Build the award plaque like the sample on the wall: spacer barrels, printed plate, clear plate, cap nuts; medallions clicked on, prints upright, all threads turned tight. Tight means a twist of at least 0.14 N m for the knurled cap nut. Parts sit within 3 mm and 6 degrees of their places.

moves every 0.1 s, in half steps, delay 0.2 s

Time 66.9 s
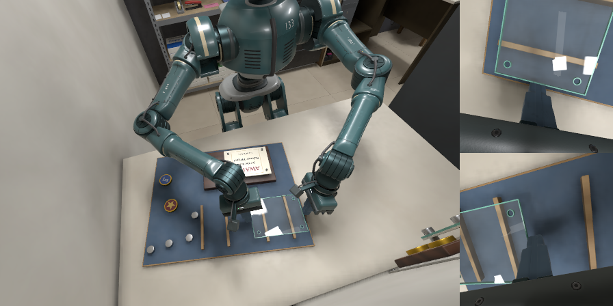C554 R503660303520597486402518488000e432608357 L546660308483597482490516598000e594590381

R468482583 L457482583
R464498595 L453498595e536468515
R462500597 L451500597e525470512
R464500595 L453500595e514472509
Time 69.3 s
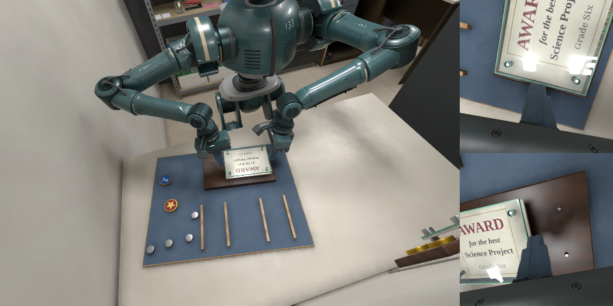C554 R482657352519597486402518488000e400597385 L525658356482597484491515598000e603577384

R506500503
hold
hold
R504504502 L494504500
R504508502 L496506501
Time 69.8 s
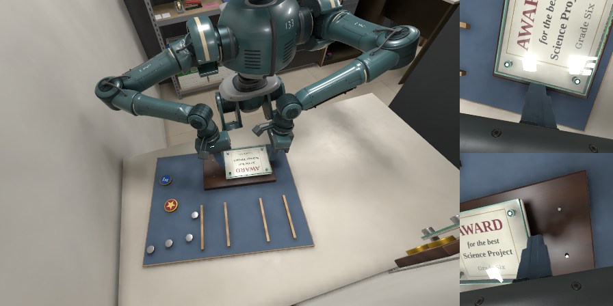C554 R482658352519597486402518489000e401598384 L525658356482597484491515598000e602577384

R503506500 L499504501
R499502501 L501500501
R493500501501500499500 L507500502
R489496500 L511498500
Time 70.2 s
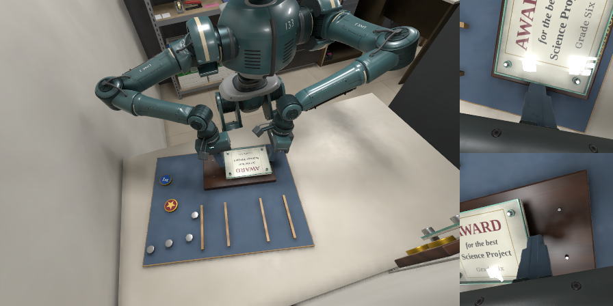C554 R482659352520597486402518488000e400598385 L525659356482597483491515598000e603578384

R490478498 L510498502
R494462494500498500535
R491466473503486503500
R483478450503476506500
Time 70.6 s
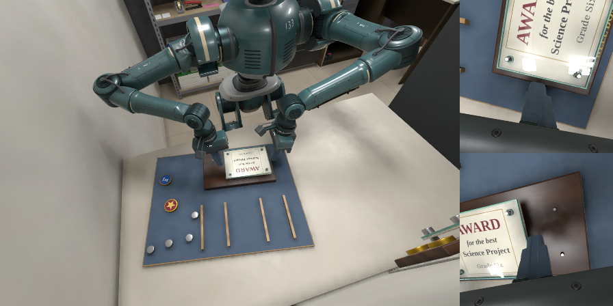C554 R480654352520597487403519488004e399596387 L527659357481597483491515598000e605577385

R476490434503468506500
R473502429504464507500
R473506426503464509500
R473508426500464508500
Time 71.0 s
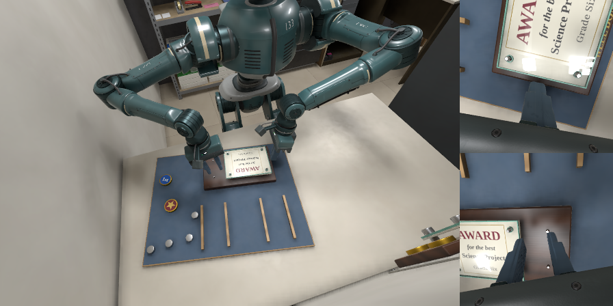C554 R475652338518598494407515466035e402597382 L527659357481597483491515598000e605577385

R473510426500464508500
R472512424500464508500
R473512426500464508500
R472510427498462510500
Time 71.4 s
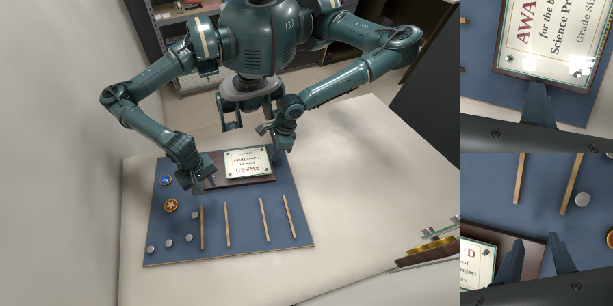C554 R469653324514599499417511445035e406600377 L527659357481597483491515598000e605577385

R472510424498462510500e538502464
R472510424497464508500
R471510423497464508500
R473510429497466508500
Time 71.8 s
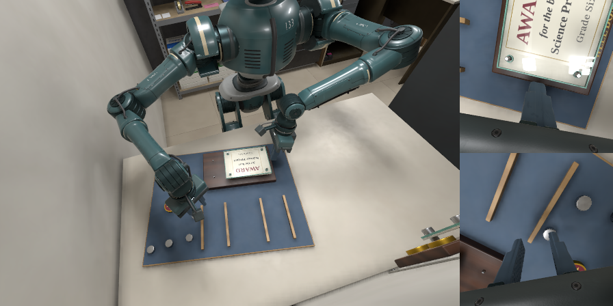C554 R463656307507600502435506424035e414602368 L527659357481597483491515598000e605577385

R477510436496470507500
R483506450496476507500
R489504471496486504500
hold
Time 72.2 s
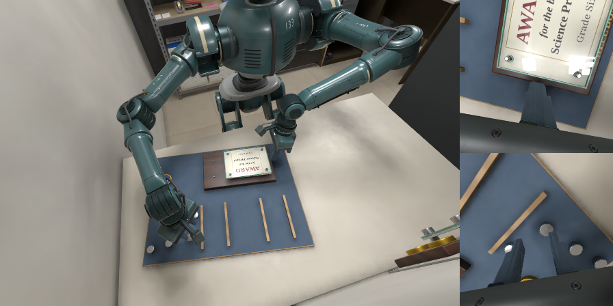C554 R457658292501600501457501410035e426602359 L527659357481597483491515598000e605577384

R497500500500500500500
hold
hold
R501518499 L500480500
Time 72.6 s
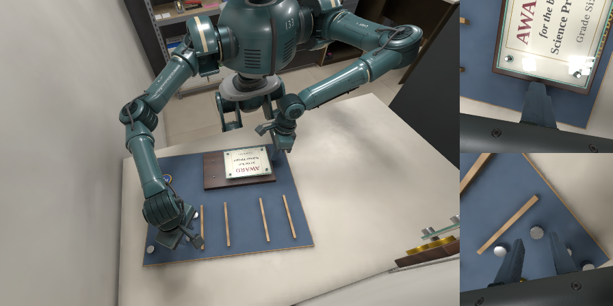C554 R456658290500600500459500409035e426602359 L527659357481597483491515598000e605577384

R500538500 L504460502500500500535
R500544500 L531458509503500497500
R500538500 L562468521507502493500
R501526499 L586482529509502489500e557474537
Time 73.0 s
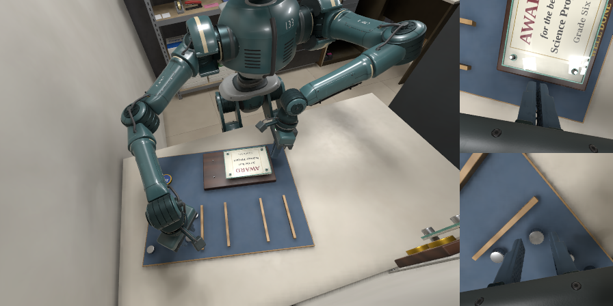C554 R456664290500600500459500409035e427603359 L528653357482597484491515598009e606575385

R500514500499500499465 L598488533510502487500e561474544
L600492535512502489500
R501502501500500500500 L604492536512500489500
L604492536512500489500
